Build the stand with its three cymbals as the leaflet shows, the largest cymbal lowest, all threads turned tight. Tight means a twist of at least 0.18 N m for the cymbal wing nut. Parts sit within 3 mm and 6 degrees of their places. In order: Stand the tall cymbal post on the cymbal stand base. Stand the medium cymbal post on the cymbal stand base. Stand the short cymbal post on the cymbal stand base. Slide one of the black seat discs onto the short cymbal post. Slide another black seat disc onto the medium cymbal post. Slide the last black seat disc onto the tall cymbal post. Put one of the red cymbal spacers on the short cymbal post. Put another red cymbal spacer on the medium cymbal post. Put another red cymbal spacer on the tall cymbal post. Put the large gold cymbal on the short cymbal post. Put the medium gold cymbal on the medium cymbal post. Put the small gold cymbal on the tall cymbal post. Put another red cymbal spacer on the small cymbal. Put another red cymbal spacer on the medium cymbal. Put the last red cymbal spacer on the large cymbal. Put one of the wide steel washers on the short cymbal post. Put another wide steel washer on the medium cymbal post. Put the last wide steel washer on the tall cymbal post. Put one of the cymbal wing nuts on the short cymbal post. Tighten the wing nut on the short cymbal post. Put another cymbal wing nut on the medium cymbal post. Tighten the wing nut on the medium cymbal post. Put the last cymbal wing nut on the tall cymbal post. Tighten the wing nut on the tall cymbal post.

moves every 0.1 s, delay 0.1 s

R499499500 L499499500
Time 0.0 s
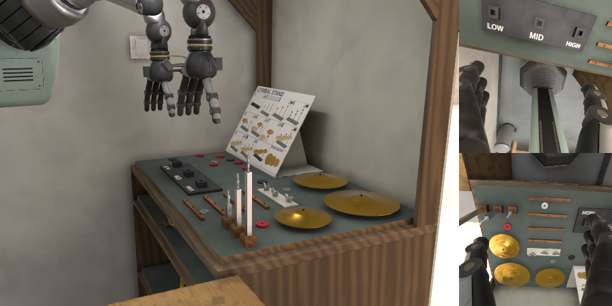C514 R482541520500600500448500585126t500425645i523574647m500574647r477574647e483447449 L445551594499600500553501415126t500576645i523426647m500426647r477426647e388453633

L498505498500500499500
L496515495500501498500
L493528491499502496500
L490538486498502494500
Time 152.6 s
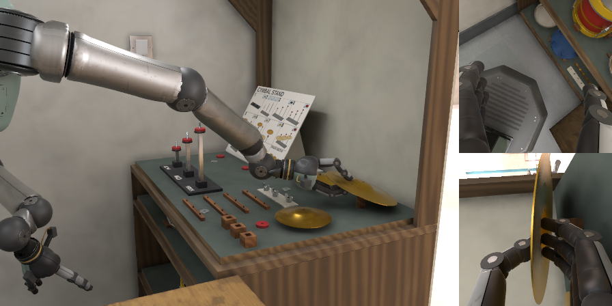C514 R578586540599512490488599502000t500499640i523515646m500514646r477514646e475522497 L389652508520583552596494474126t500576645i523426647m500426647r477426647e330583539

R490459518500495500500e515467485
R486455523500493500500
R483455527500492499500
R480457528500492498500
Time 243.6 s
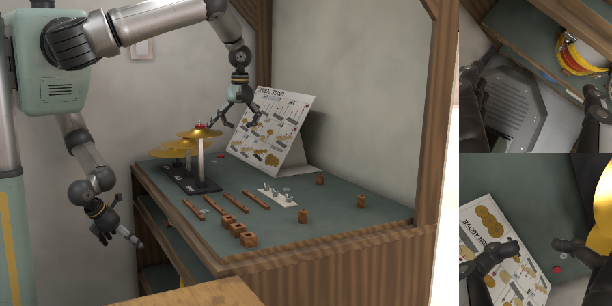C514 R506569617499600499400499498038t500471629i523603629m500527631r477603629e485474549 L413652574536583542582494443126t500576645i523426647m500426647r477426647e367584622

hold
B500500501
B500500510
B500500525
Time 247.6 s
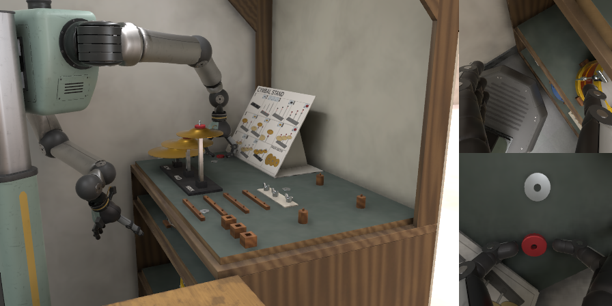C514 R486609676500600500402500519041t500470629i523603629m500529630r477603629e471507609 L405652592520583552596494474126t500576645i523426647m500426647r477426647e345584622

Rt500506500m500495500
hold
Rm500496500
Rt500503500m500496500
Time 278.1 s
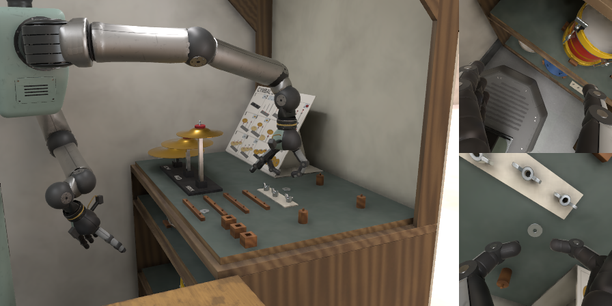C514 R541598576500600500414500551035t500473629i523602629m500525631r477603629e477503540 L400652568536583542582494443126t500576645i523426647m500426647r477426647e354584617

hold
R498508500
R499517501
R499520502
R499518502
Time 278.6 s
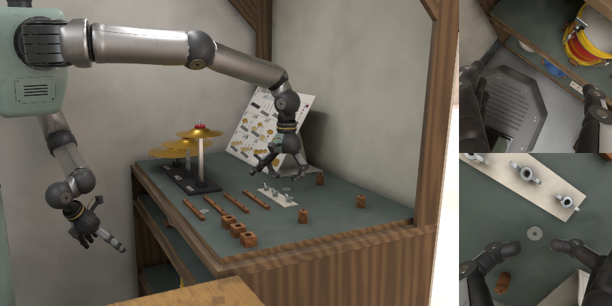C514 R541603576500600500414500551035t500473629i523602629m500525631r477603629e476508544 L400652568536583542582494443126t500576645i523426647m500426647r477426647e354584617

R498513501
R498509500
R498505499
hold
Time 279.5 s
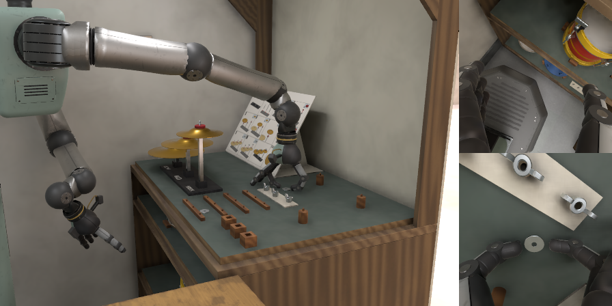C514 R541609577500600501414500551028t500476629i523602629m500522630r477603629e474512546 L400652568536583542582494443126t500576645i523426647m500426647r477426647e354584617

Rt500503500m500495500
Rm500495500
Rt500503500m500495500
Rt500503500m500495500
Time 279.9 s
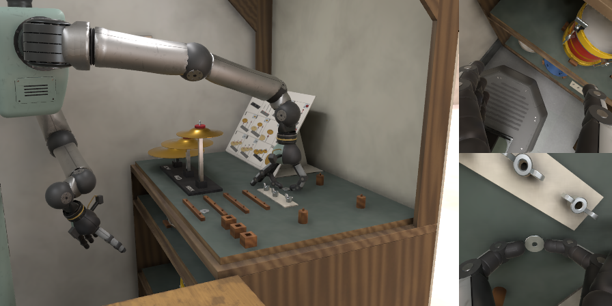C514 R541609577500600500414500551020t500479629i523602629m500517630r477603629e474512546 L400652568536583542582494443126t500576645i523426647m500426647r477426647e354584617

Rt500504500m500495500
Rt500500499i500500501m500498499r500499501
Rt500502498i500496504m500495497r500494505
Ri500494505
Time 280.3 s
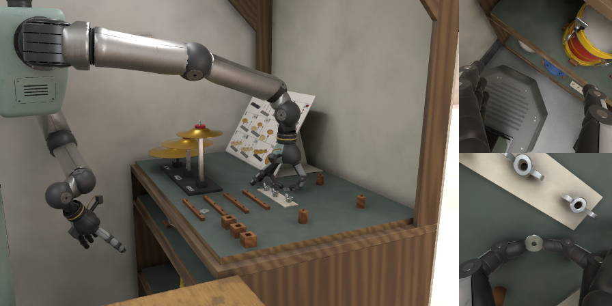C514 R541609577500600501414500551019t500479629i523602630m500516631r477601630e475512546 L400652568536583542582494443126t500576645i523426647m500426647r477426647e354584617

Rt500504498i500492507m500494497r500494505
Ri500493505r500494505
Ri500494505r500494505
Ri500494505r500494505
hold
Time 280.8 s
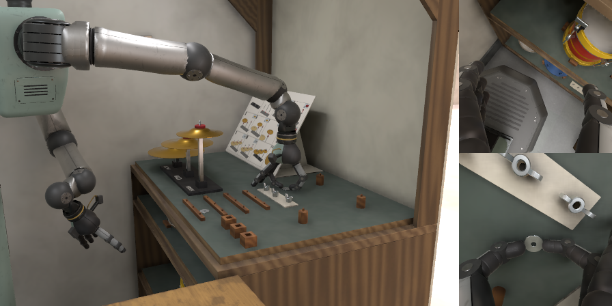C514 R541609577500600501414499551019t500478629i523597634m500516630r477598634e474512546 L400652569536583542582494443126t500576645i523426647m500426647r477426647e354584617

R499499499
R499494499499500499500i500494504r500494504
R499486500
R497476502
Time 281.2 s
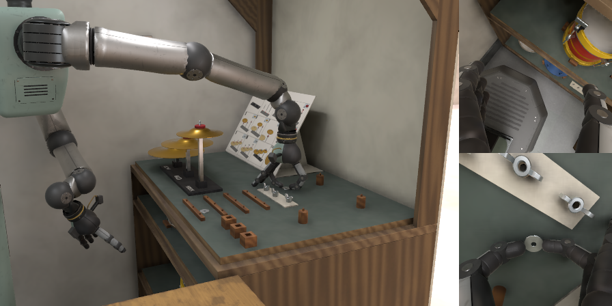C514 R541607577500600501414499551019t500478629i523592638m500516630r477593637e475510546 L400652569536583542582494443126t500576645i523426647m500426647r477426647e354584617

R494468504i500495503r500495503
R487462513500498500500i500494503r500494504
R480460523500495500500
R475459530500494500500i500495502
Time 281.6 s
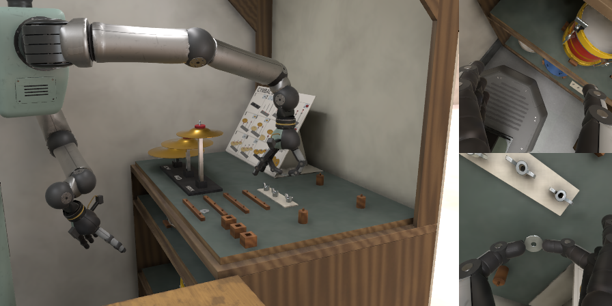C514 R538594581500600501413500549019t500478629i523586641m500516630r477587641e477498541 L400652568536583542582494443126t500576645i523426647m500426647r477426647e354584617

R472461531499494500500
R471462531499493501500
R470462531500493501500
R468463530500493500500e492471508
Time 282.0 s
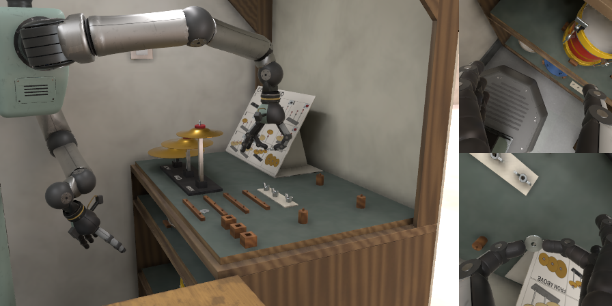C514 R527577594500600500408500540019t500478629i523582642m500516630r477585642e476487542 L400652569536583542582494443126t500576645i523426647m500426647r477426647e354584617

R465464529500493500500e490468509
R461466526500494501500e489469507
R457470523500494501500e490473504
R452476517500493500500e493477497
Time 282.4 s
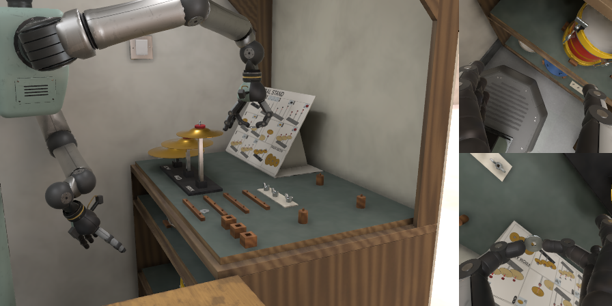C514 R511562605501600500405501531019t500478629i523582642m500516630r477585642e471473543 L400652568536583542582494443126t500576645i523426647m500426647r477426647e354584617

R448483510500493501500e494478492
R445489504500493501500e495481489
R444494500500493501500e498488487
R443498496501493501500e500493488
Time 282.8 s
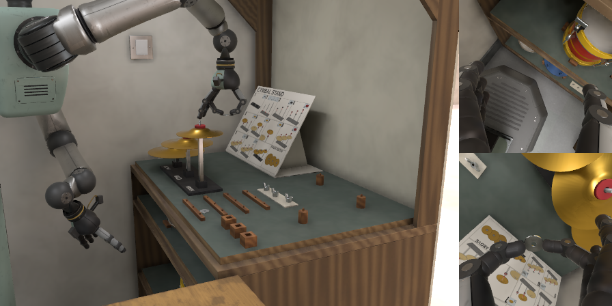C514 R488556609501600500402501521019t500478629i523582642m500516630r477585642e470465538 L400652568536583542582494443126t500576645i523426647m500426647r477426647e354584617

R445501494500494500500
R451503492500494500500
R461502493500495501500
R476501496
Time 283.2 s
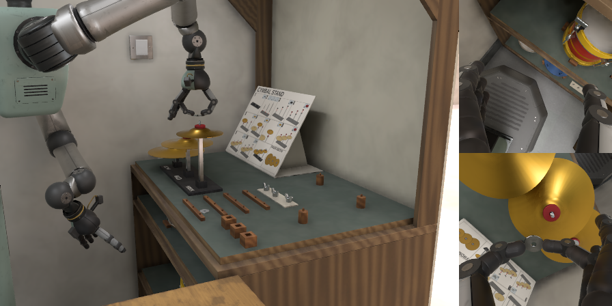C514 R467557605501600500401501512019t500479629i523582642m500516630r477585642e470463534 L400652568536583542582494443126t500576645i523426647m500426647r477426647e354584617

hold
hold
hold
hold
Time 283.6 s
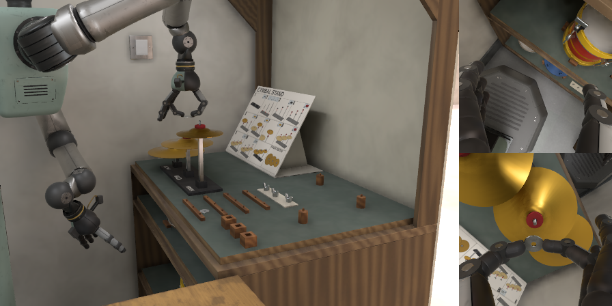C514 R463557605500600500401500511019t500479629i523582642m500516630r477585642e470463534 L400652569536583542582494443126t500576645i523426647m500426647r477426647e354584617

hold
hold
R499500501
hold
hold
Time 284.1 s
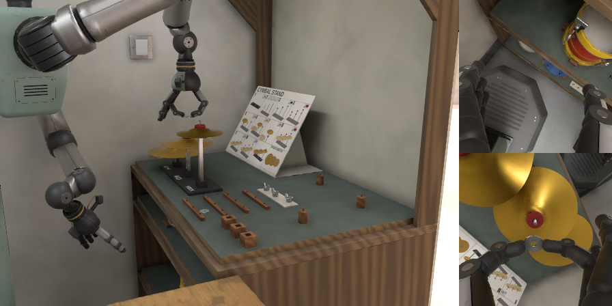C514 R463558605500600500401500511019t500479629i523582642m500516630r477585642e470464534 L400652569536583542582494443126t500576645i523426647m500426647r477426647e354584617

hold
R497507496
R496515492
R496518491
R496517494
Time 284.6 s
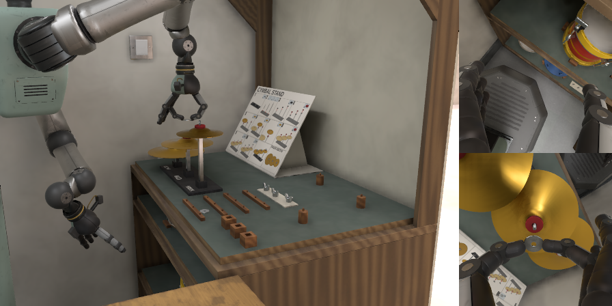C514 R463562603500600500401500511019t500479629i523582642m500516630r477585642e472467533 L400652568536583542582494443126t500576645i523426647m500426647r477426647e354584617

R497514499
R498510503
R499505503
hold
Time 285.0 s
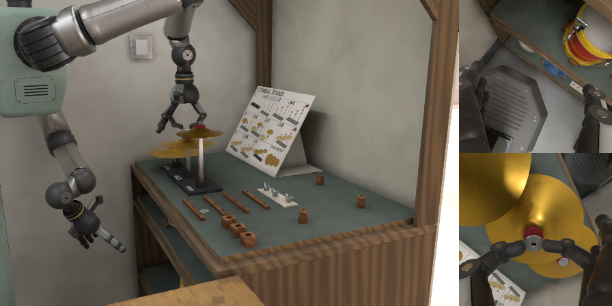C514 R462568602500600500401500511019t500479629i523582642m500516630r477585642e473469534 L400652568536583542582494443126t500576645i523426647m500426647r477426647e354584617

hold
hold
R499499500
R499500501
R499501501
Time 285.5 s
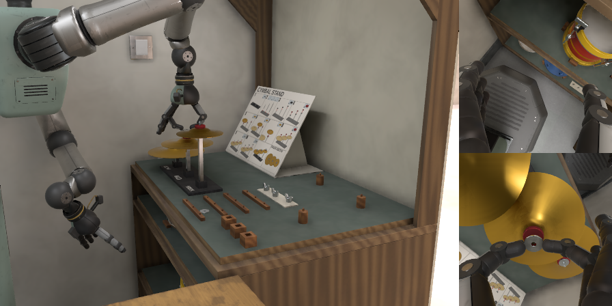C514 R462568603500600500401500511019t500479629i523582642m500516630r477585642e473470534 L400652568536583542582494443126t500576645i523426647m500426647r477426647e354584617

R499502501
R499502501
R499502501
hold
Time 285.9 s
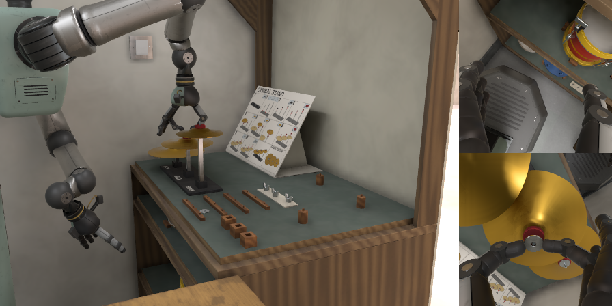C514 R463569603500600500401500511019t500479629i523582642m500516630r477585642e473470535 L400652568536583542582494443126t500576645i523426647m500426647r477426647e354584617

hold
R498499501
hold
hold
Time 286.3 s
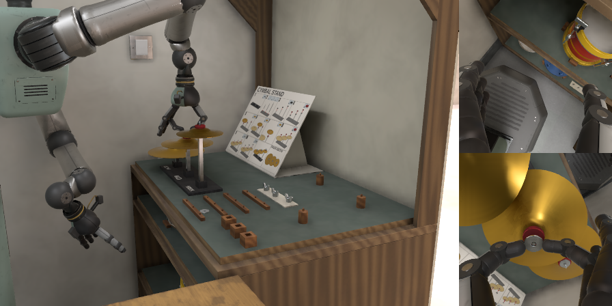C514 R463569603500600500401500511019t500479629i523582642m500516630r477585642e473470535 L400652568536583542582494443126t500576645i523426647m500426647r477426647e354584617

hold
R499501499
R499504499
R498506499
R498506500t500503498m500496498
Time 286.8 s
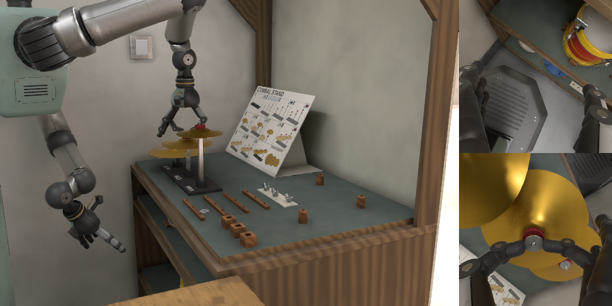C514 R463571603500600500401500511019t500479629i523582642m500516630r477585642e473471535 L400652568536583542582494443126t500576645i523426647m500426647r477426647e354584617

Rt500501500m500498500
Rt500499500m500501500
R499499500
Rt500498500m500502500
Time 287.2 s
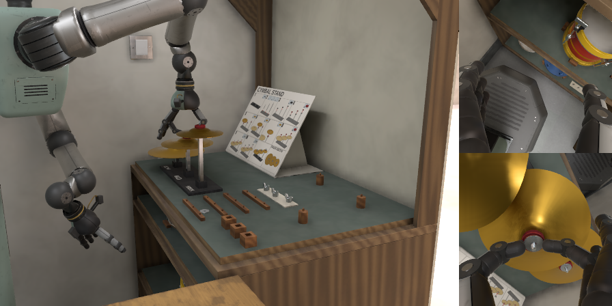C514 R463572603500600500401500511020t500478629i523582642m500516631r477585642e474472535 L400652569536583542582494443126t500576645i523426647m500426647r477426647e354584617

Rt500496500i500508496m500505500r500507495
Rt500497500i500511493m500506500r500511493
Rt500499500i500512492r500512492
Ri500510493r500510492
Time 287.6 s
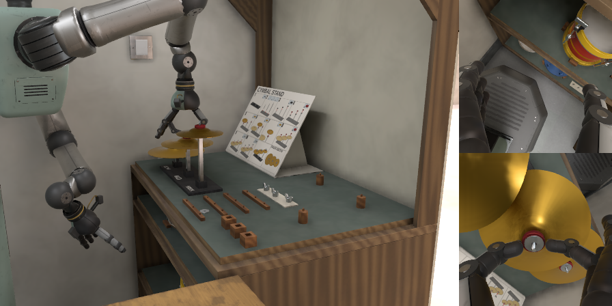C514 R463572603500600500401500511028t500475629i523592637m500522631r477595636e474472535 L400652568536583542582494443126t500576645i523426647m500426647r477426647e354584617

hold
Ri500505497r500505496
Ri500505497
Rr500502498
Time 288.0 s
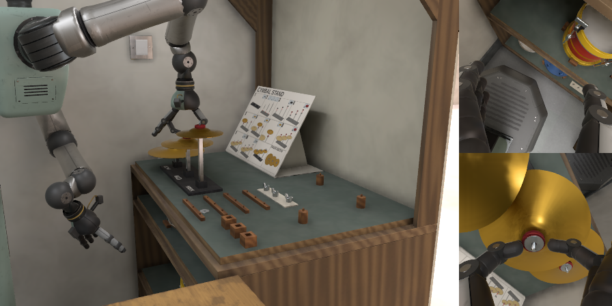C514 R463572603500600500401500511029t500476629i523601631m500522631r477602630e474472535 L400652568536583542582494443126t500576645i523426647m500426647r477426647e354584617

hold
Ri500502498
R498497500
R497485500e496489499
R493472498t500499500m500501500
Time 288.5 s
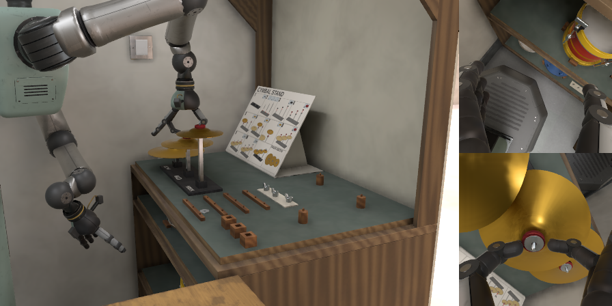C514 R462571603500600500401500511029t500476629i523601631m500522631r477602629e473470535 L400652569536583542582494443126t500576645i523426647m500426647r477426647e354584617

R480468490500502500500
R469472479499504500500m500501500
R473478465498508500500e495481473
R484484454498512501500t500499500m500501500e493480462
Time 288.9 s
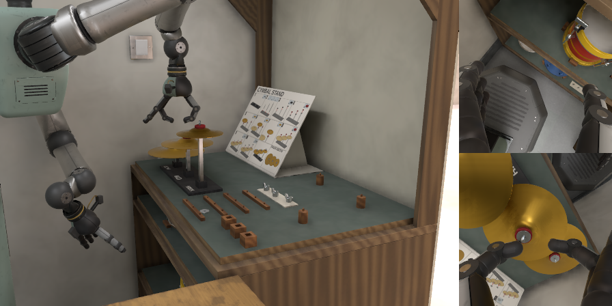C514 R454559596500600500401500515031t500475629i523601631m500523631r477602629e471462527 L400652569536583542582494443126t500576645i523426647m500426647r477426647e354584617

R494489448498515502500e496490453
R501493446497517502500t500499500
R506496446497517501500e497506449
R509499446497516501500e490501449
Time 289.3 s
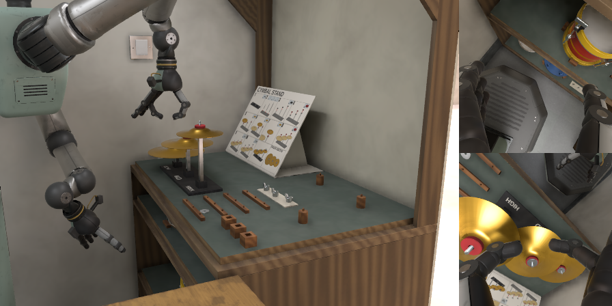C514 R453555574498600497407500537032t500474629i523601631m500524631r477602629e470461504 L400652568536583542582494443126t500576645i523426647m500426647r477426647e354584617

R511501447497517502500e488505448
R512504449497517502500t500499500m500501500e490515451
R516512451497516502500e492524454
R519519454497515501500
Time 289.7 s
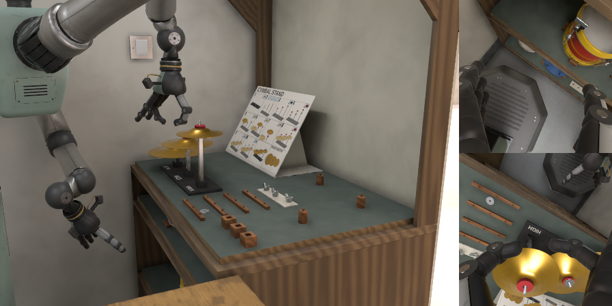C514 R459556551495600495419499559033t500474629i523601631m500525631r477602629e465467482 L400652568536583542582494443126t500576645i523426647m500426647r477426647e354584617

R520528460497513501500
R521534467498511501500t500499500m500501500
R522540475498509500500
R522544483498507500500e504518497
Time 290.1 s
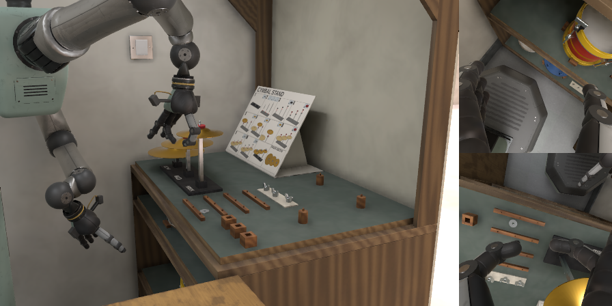C514 R469570535491599494432498573034t500473629i523601631m500525631r477602629e463480470 L400652568536583542582494443126t500576645i523426647m500426647r477426647e354584617

R522547490499505500500
R521548494499503499500t500499500e510520507
R518544498e511526509
R515536501e509525507
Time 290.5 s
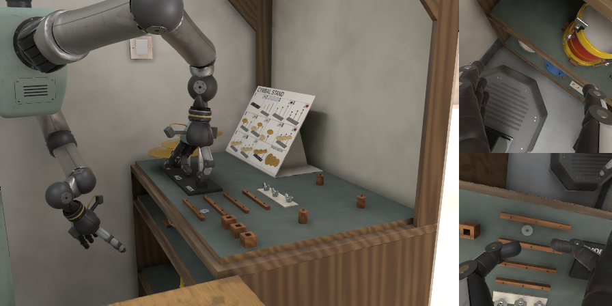C514 R478590531489599492437499578035t500473629i523601631m500526631r477602629e468488474 L400652569536583542582494443126t500576645i523426647m500426647r477426647e354584617

R508521501
hold
hold
hold
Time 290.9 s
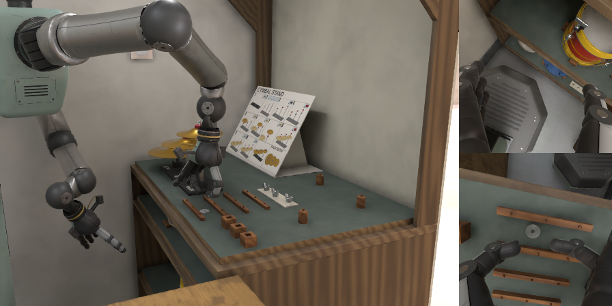C514 R482598531490599493437499577035t500472629i523601631m500526631r477602629e469492475 L400652568536583542582494443126t500576645i523426647m500426647r477426647e354584617

R499499500500501500500
hold
R499504500
R500513499
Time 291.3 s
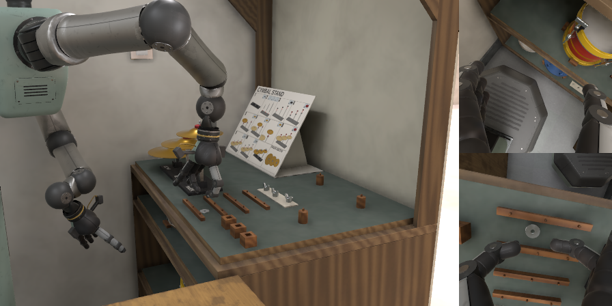C514 R482598531490599493437499578035t500472629i523601631m500526631r477602629e469492475 L400652568536583542582494443126t500576645i523426647m500426647r477426647e354584617

R500519498e502513501
R500520498e502516501 Le501499500
R500517499e502513500
R500512500e501511502
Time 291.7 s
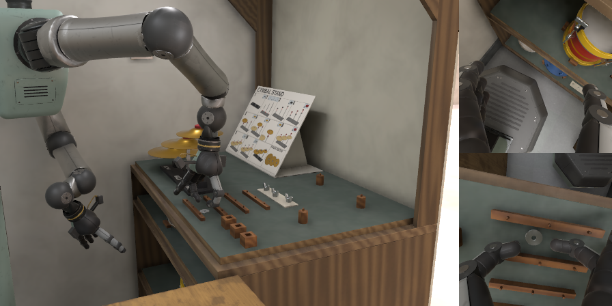C514 R482606530490599493437499578035t500472629i523601631m500526631r477602629e470498476 L400652568536583542582494443126t500576645i523426647m500426647r477426647e354583617

R499508500
hold
Rr500500501
R499500500
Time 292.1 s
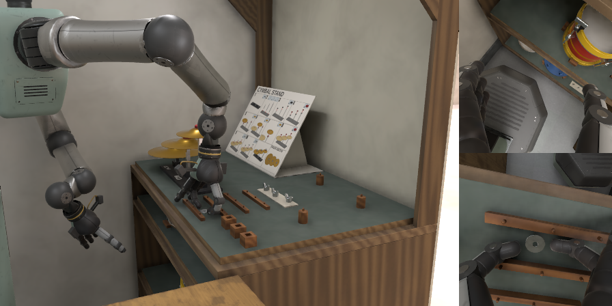C514 R482609530490599493437499578035t500472629i523601631m500526630r477603629e470500476 L400652568536583542582494443126t500576645i523426647m500426647r477426647e354584617

Rt500504500i500502498m500497500
Rt500505500m500495500
hold
Rt500503500m500495500r500501499
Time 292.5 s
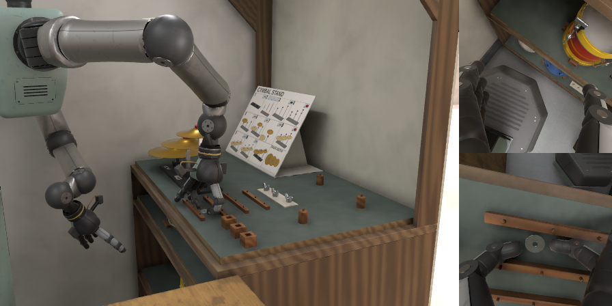C514 R482609530490599493437499578030t500476629i523600631m500523630r477602630e470500476 L400652568536583542582494443126t500576645i523426647m500426647r477426647e354584617

Rt500502500m500495500
Rt500502500m500495500
Rt500503500m500495500
Rt500503500m500495500
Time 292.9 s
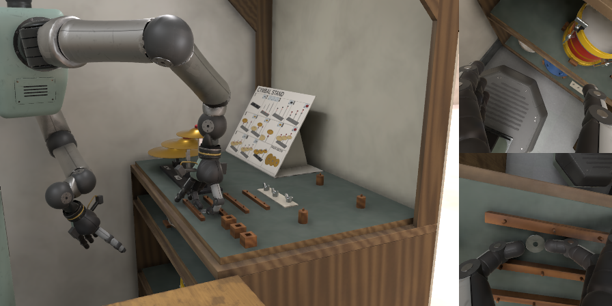C514 R482609530490599493437499578022t500478629i523600631m500517630r477602630e470500476 L400652568536583542582494443126t500576645i523426647m500426647r477426647e354584617

Rt500504500m500495500
Rt500501500m500498500
Rt500501499i500502498m500497498r500499500
Rt500502498i500498501m500495497r500496503
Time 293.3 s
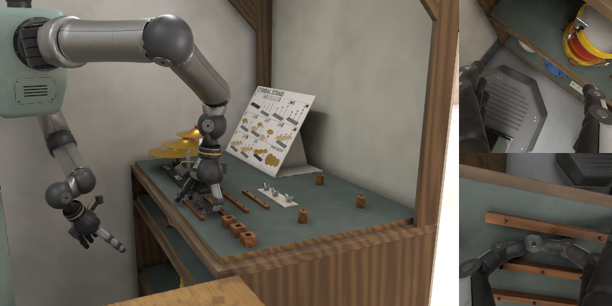C514 R482609530490599493437499578018t500479629i523600631m500515631r477602630e470500476 L400652568536583542582494443126t500576645i523426647m500426647r477426647e354584617

Ri500496504r500494505
Rt500504499i500495504m500494498r500493506
Ri500496503r500493506
Rr500493506
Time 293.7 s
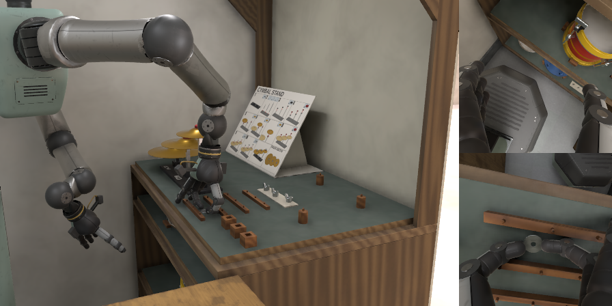C514 R482609531489599494437498578018t500479629i523594637m500515631r477599632e470500475 L400652569536583542582494443126t500576645i523426647m500426647r477426647e354584617

Ri500496502
R499497499
R499492499i500496503m500494497r500492506
R499483500i500493504
R498474501
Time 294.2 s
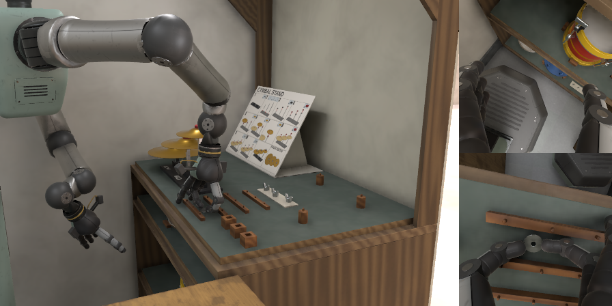C514 R482607530490599494437498578018t500479629i523590639m500515631r477593637e469499474 L400652568536583542582494443126t500576645i523426647m500426647r477426647e354584617

R490468504500497499500i500499501r500497502
R479465508500493500500i500498501r500497502
R471463512499490500500
R469462517499488500500i500501499r500498501e503480507
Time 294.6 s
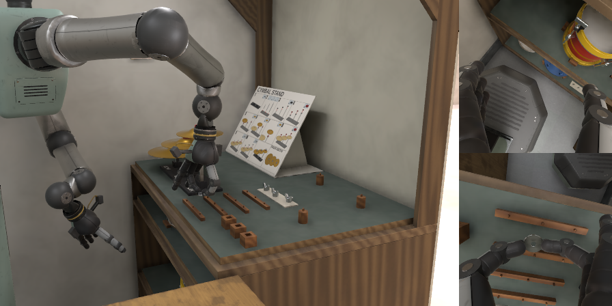C514 R477593532491599493432499573018t500479629i523585642m500515631r477590639e467495472 L400652568536583542582494443126t500576645i523426647m500426647r477426647e354584617

R471460522500486500500i500499500e506472516 Le502499499
R476459525500486501500e507466522
R481459528500486501500r500497501e506460528
R486459530500486501500e503458532
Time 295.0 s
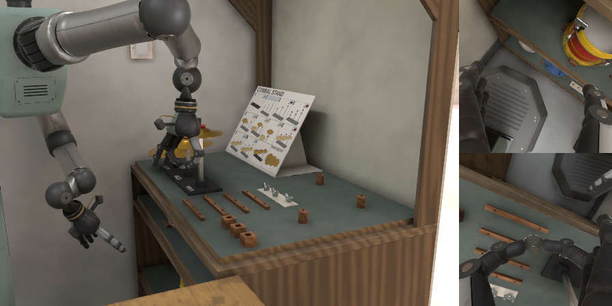C514 R465576541493599491419499558018t500479629i523583643m500515631r477588640e470480481 L400652569536583542582494443126t500576645i523426647m500426647r477426647e354583617

R491458533500487501500i500499500r500496502e499455534
R495459535500487501500e497458534
R500461535500486500500e493460534
R506462536500486500500e490462535
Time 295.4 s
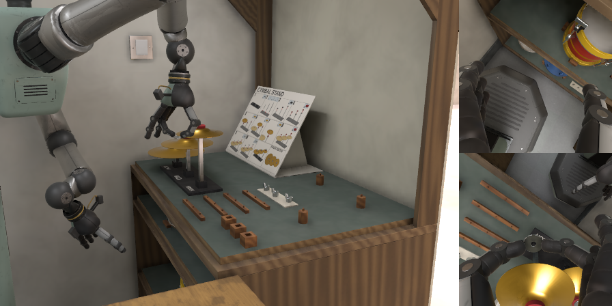C514 R462559555495599489409499540018t500479629i523582643m500515631r477583642e468462495 L400652569536583542582494443126t500576645i523426647m500426647r477426647e354584617

R514467536500486500500e492471535
R523472536500485500500e495480535
R528481530500486500500e497488531
R528489523500488500500e498493526
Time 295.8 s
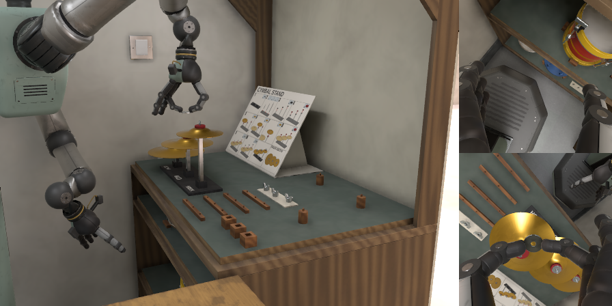C514 R470546570497599488402499520018t500479629i523582643m500515631r477583643e465452510 L400652568536583542582494443126t500576645i523426647m500426647r477426647e354584617

R519495514500493500500
R508497506
hold
R498499500501500499500
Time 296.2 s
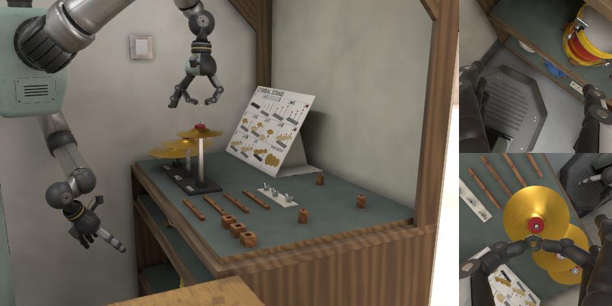C514 R477544576498599488401499511018t500479629i523582643m500515631r477583643e465451514 L400652568536583542582494443126t500576645i523426647m500426647r477426647e354584617

hold
hold
R497508497
R494516493
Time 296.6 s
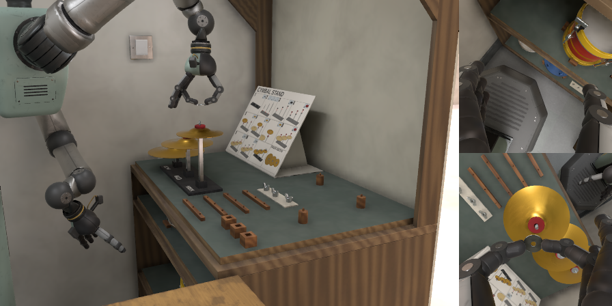C514 R477544576498599488401500511018t500479629i523582643m500515631r477583643e465452513 L400652568536583542582494443126t500576645i523426647m500426647r477426647e354584617

R494518493
R495517496
R497514500
R498510503
